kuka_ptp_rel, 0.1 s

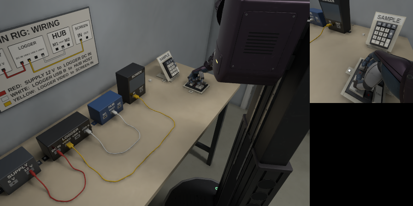R joints -50 41 22 65 134 -41 -55, 125 -471 35, 13 52 -84, 88 -45 -14, 16, tips 14 20 90, 14 60 92, 5 37 62, -8 34 55, -18 33 50. Torso joints 836. Base. Camera 228 583 730, 9 -77 -63, -99 -12 0

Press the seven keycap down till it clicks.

PTP_REL {A1 0.87, A2 -0.30, A3 -0.33, A4 -0.94, A5 -0.21, A6 -0.30, A7 -0.49}
GRIP(15.9)
